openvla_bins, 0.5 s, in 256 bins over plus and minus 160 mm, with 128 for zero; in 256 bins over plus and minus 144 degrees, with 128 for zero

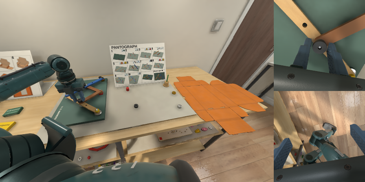R 482 282 152, 0 78 63, 17 62 -77, 110. L -321 47 509, 0 77 63, 98 -11 14, 31. Base. Camera 427, 0 -78 -63

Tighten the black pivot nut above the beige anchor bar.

128 128 128 128 128 128 255 128 128 128 128 94 100 34 128 128 128
